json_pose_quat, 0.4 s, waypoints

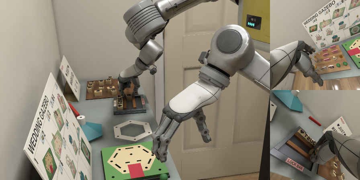R 402 -470 41, -8 -21 -97, 93 -37 0, 12, tips 15 31 134, 17 71 136, 7 49 67, -12 47 60. L 552 200 218, 0 0 -100, -100 0 0, 104, tips 9 10 133, 25 -112 135, 6 -113 135, -11 -113 131. Base. Camera 866 688 596, -36 -84 -39, -91 41 -5
{"right": {"position": [0.402, -0.470, 0.041], "rotation": [0.064, 0.823, 0.557, -0.094], "gripper": 0.012, "thumb": [0.015, 0.031, 0.134], "index": [0.017, 0.071, 0.136], "middle": [0.007, 0.049, 0.067], "ring": [-0.012, 0.047, 0.060]}, "left": {"position": [0.552, 0.200, 0.218], "rotation": [0.001, 0.707, -0.707, 0.000], "gripper": 0.104, "thumb": [0.009, 0.010, 0.133], "index": [0.025, -0.112, 0.135], "middle": [0.006, -0.113, 0.135], "ring": [-0.011, -0.113, 0.131]}, "base": [0.000, 0.000, 0.000]}

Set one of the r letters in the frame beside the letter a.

{"right": {"position": [0.402, -0.469, 0.041], "gripper": 0.015, "thumb": [0.015, 0.030, 0.134], "index": [0.017, 0.072, 0.136], "middle": [0.007, 0.048, 0.072], "ring": [-0.011, 0.045, 0.064]}}
